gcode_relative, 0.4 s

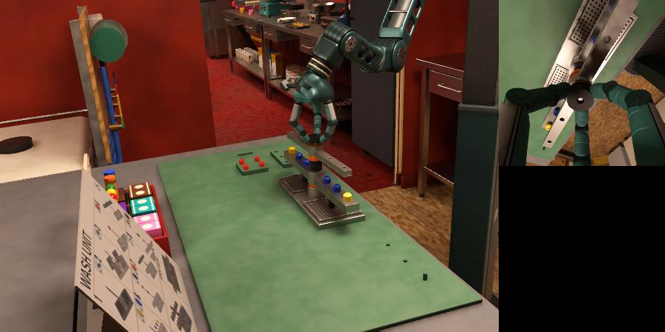R 175 533 1069, 0 0 -100, -66 -76 0, 27, tips 0 -23 152, 17 10 151, -20 11 152. Base. Camera -399 1629 1487, 54 -76 -37, -83 -55 -9

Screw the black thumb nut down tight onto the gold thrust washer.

G91 G1 X0.1 Y0.3 Z-0.5 A-0.1 B0.4 C-47.1 S11.2
M100 (thumb) 0.0 1.8 -0.6
M100 (index) 0.0 -0.3 0.2
M100 (middle) 0.8 -0.6 -0.3
